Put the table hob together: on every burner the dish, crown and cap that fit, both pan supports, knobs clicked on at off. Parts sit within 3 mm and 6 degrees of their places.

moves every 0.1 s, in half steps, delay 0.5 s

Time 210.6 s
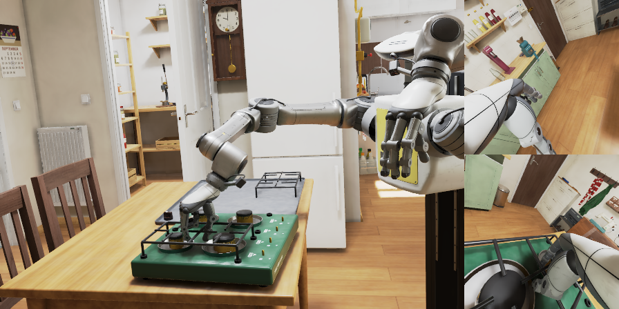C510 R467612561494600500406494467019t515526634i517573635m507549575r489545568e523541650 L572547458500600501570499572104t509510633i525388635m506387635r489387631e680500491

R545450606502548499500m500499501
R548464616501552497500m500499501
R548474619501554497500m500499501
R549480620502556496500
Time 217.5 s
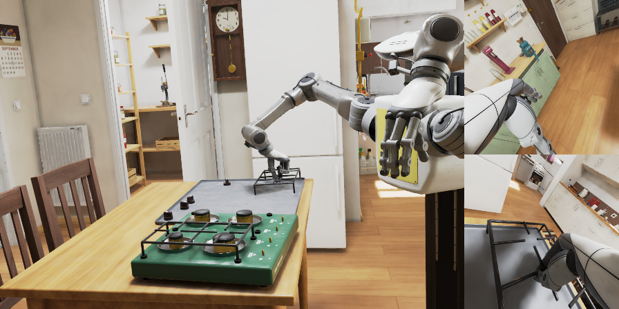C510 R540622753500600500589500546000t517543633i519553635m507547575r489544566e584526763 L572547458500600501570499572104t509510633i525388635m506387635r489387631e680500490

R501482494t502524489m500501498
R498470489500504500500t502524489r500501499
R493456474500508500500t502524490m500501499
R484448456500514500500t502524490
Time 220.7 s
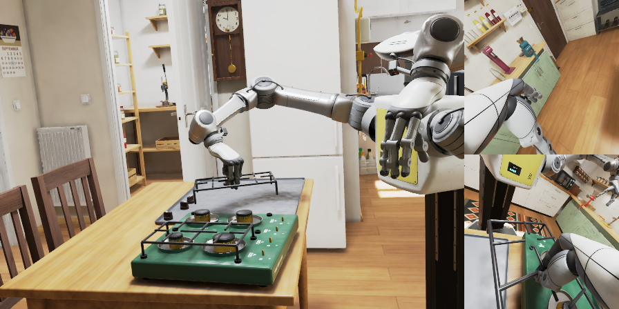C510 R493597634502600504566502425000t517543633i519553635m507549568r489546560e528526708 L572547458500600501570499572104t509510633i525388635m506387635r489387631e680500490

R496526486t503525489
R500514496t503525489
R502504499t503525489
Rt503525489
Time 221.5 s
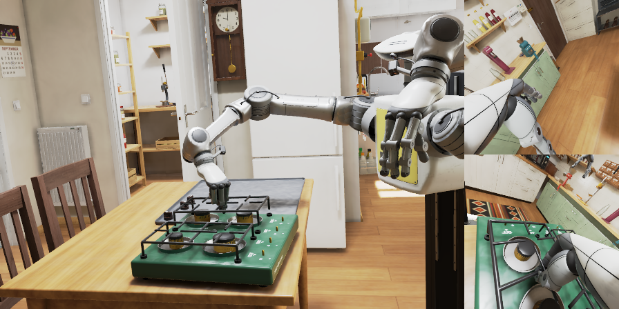C510 R483608610503600503544502410000t517543633i519553635m507549568r489546560e522534691 L572547458500600501570499572104t509510633i525388635m506387635r489387631e680500491

R501494502507504503500t503525489
R500494500507504503500t503525489
R502494499504504502500t503525489
R502496499503502501500t503525489i505474487
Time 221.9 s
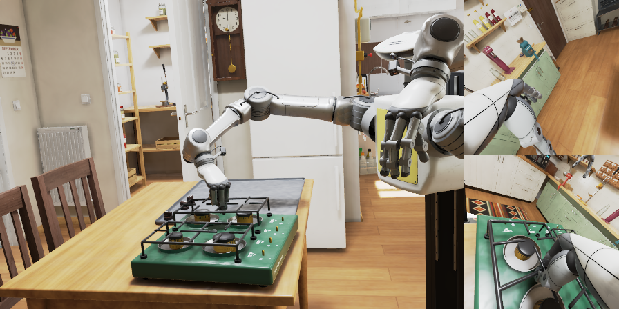C510 R483609610502600503544502410000t517542633i519553635m507549568r489546560e522534692 L572547458500600501570499572104t509510633i525388635m506387635r489387631e680500491

Rt503525489
R504496500t503525489
Rt503525489
Rt503525489
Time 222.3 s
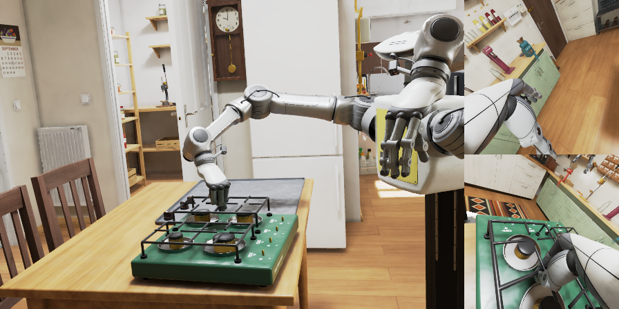C510 R483609610501600506541506409000t517542633i519553635m507549568r489546560e522532691 L572547458500600501570499572104t509510633i525388635m506387635r489387631e680500491

R504496500t503525489
R506500499499498498500t503525489
R506504499t503525489
R504506500t503525489
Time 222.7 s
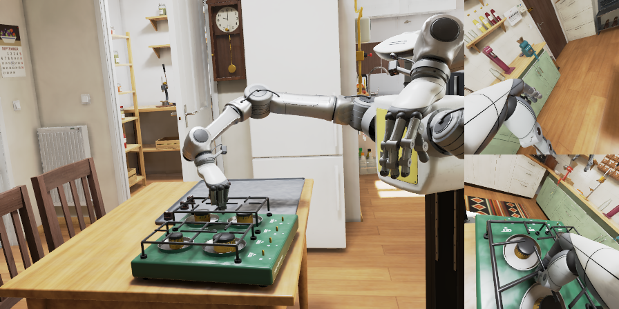C510 R483609610501600507541506409000t517542633i518553635m507549568r489546560e522532690 L572547458500600501570499572104t509510633i525388635m506387635r489387631e680500491

R502508499t503525489
R502508499t503525489
R502506499t503525489
R503504501t503525489
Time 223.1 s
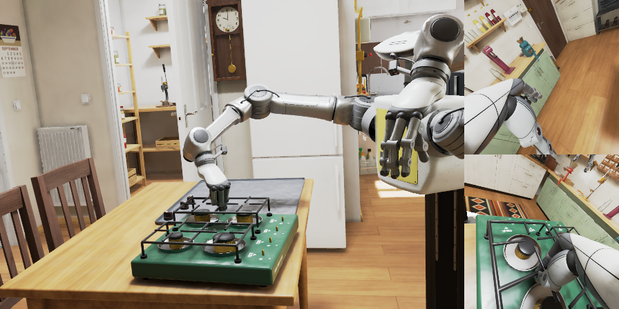C510 R483609610502600507542505409000t517542633i518553635m507549568r489546560e522532691 L572547458500600501570499572104t509510633i525388635m506387635r489387631e680500491

Rt503525489
R504498500t503525489
Rt503525489
Rt503525489
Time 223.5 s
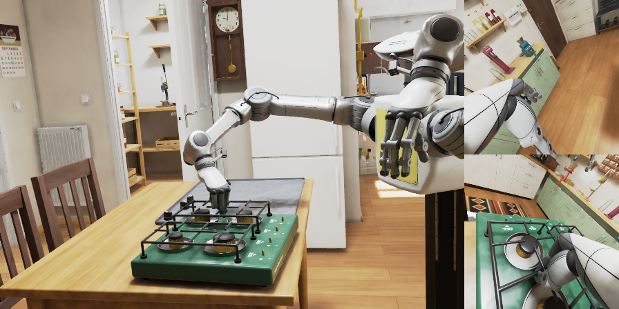C510 R483612610502600507542505409000t517542633i518553635m507549568r489546560e522534690 L572547458500600501570499572104t509510633i525388635m506387635r489387631e680500491

R503500501t502517494i503482492
R503498501t501504499i501496499
Rt500499500i499500500
Ri499500500
Rt500499500
R502496499i501500500
Rt500497500i500503500
Rt499492500i498514501m500499505r500498504
Rt498487500i497521499m500498508r500497507
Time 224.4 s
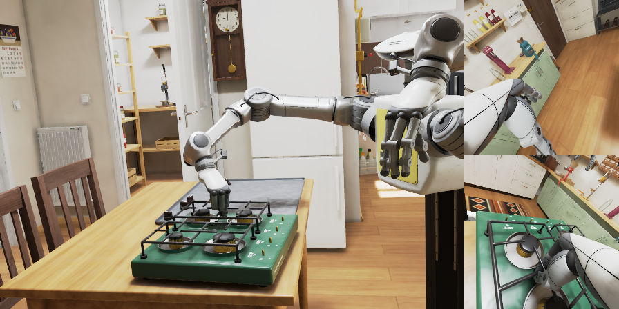C510 R483613610502600507542505409000t517540634i518555636m507549568r489546560e522535690 L572547458500600501570499572104t509510633i525388635m506387635r489387631e680500491

R503496501t498486500i498519498m500498508r500498508
R503492501t498488500m500498505r500499506
R504480500t499494500i500504500m500499503r500500504
R503464501i500500501m500500502
R497446507500504500500t500501500m500501502
R486434518500510500500t500502500
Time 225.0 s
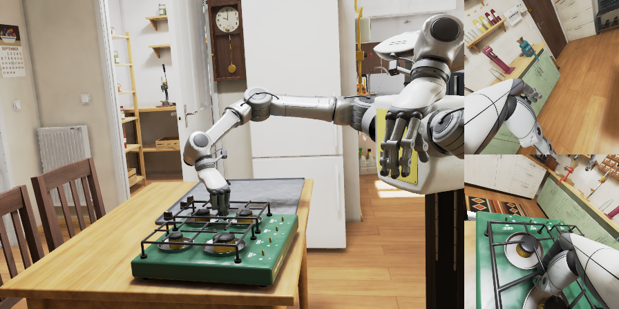C510 R483612610502600507542505409013t515530634i516570636m507547574r489544566e522534690 L572547458500600501570499572104t509510633i525388635m506387635r489387631e680500491

R468434543500520500500t500503500m500501502
R453446564498530501500
R443464575498536501500
R440482577498538501500
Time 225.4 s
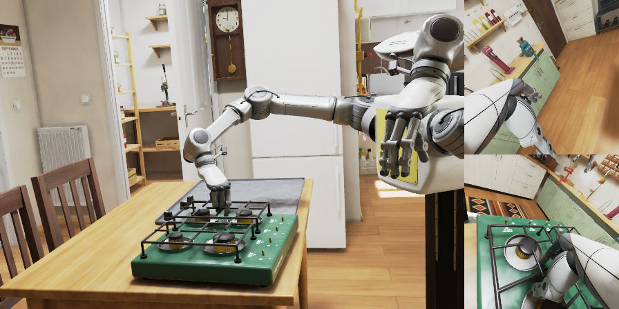C510 R483607611502600507542505409024t514521634i516578635m507546578r489543571e523531691 L572547458500600501570499572104t509510633i525388635m506387635r489387631e680500490

R440496577498538501500
R441506576499538503500
R441512576499536503500e505516523
R442516578499538503500e503518520
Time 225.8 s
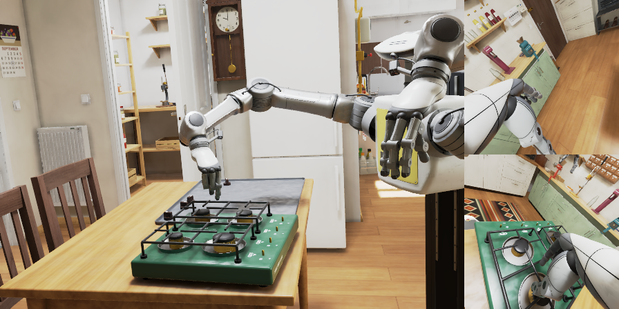C510 R476596619502600506529505404022t514524634i516577636m507547580r489543571e525526697 L572547458500600501570499572104t509510633i525388635m506387635r489387631e680500491

R441520576499538503500e501524516
R441526576499538503500e498530513
R441532576499538503500
R441536576500538504500
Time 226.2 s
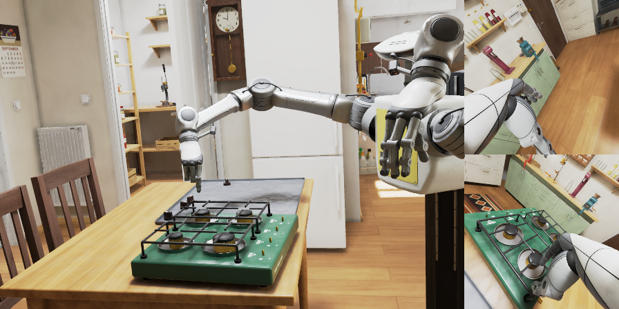C510 R461594637503600503498503400021t514524634i516577636m507547580r489543571e528527708 L572547458500600501570499572104t509510633i525388635m506387635r489387631e680500490

R443542575500538504500
R445548571500536504500
R450554564500532504500
R458554554500526504500
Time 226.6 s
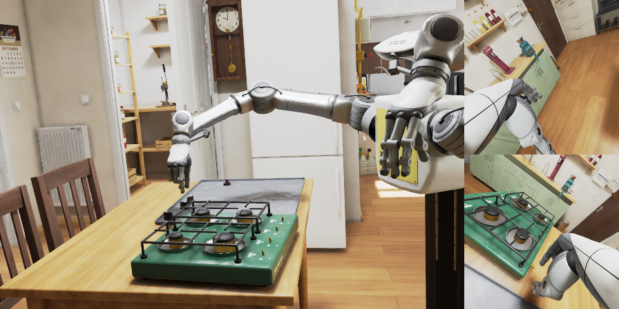C510 R448600654503600501470502405021t514524634i516577636m507547580r489543571e528532712 L572547458500600501570499572104t509510633i525388635m506387635r489387631e680500490

R473550536500518504500
R487542517502510503500
R499528506
R503514498501502502500
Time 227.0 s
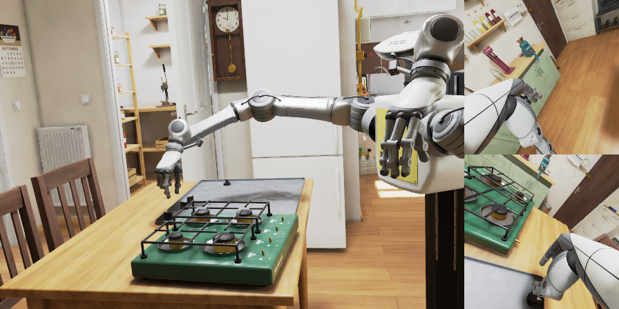C510 R435609670502600500446501416021t514524634i516577636m507547580r489543571e527542712 L572547458500600501570499572104t509510633i525388635m506387635r489387631e680500490

hold
R503500498
hold
hold
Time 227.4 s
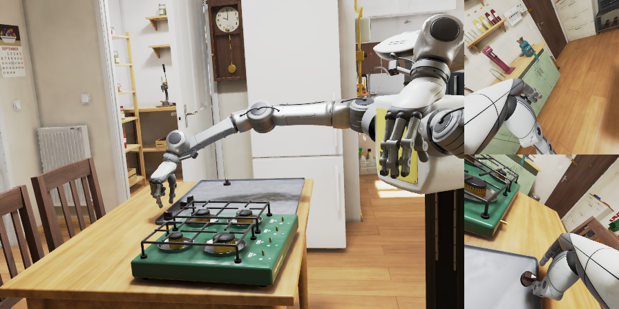C510 R429619677501600500437500423021t514524634i516577636m507547580r489543571e526549711 L572547458500600501570499572104t509510633i525388635m506387635r489387631e680500490

hold
hold
R506496499
R508496497
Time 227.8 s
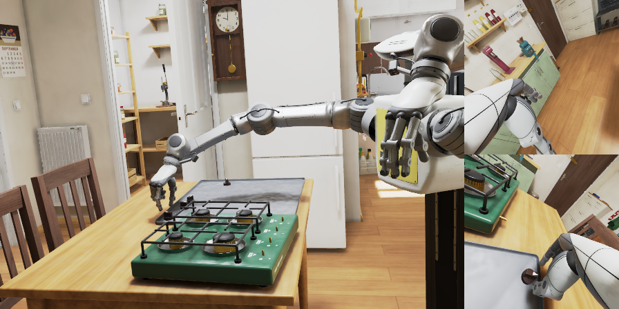C510 R429621677500600500436500423021t514524634i516577636m507547580r489543571e526551711 L572547458500600501570499572104t509510633i525388635m506387635r489387631e680500490

hold
hold
R505504497500488500500i500498500
R507510493500478500500t500503500i500495500
R509516492500474500500t500504501i500494500
